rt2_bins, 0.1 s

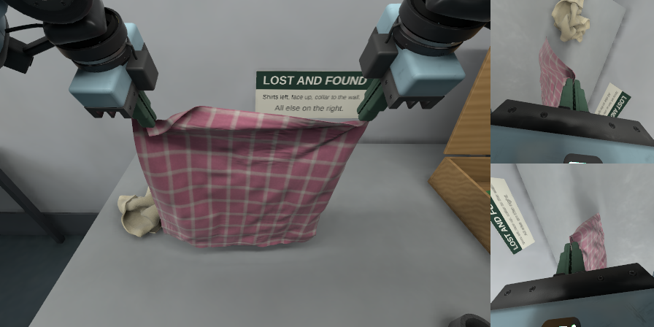R 464 -183 447, 43 -2 -90, -90 2 -43, 2. L 479 159 425, 42 -1 -91, 91 -3 42, 2. Base. Head 0 40. Camera 153 0 603, 77 0 -64, 0 -100 0

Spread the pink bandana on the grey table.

0 128 128 128 128 128 128 254 128 128 128 128 128 128 252 129 116 128 128 128
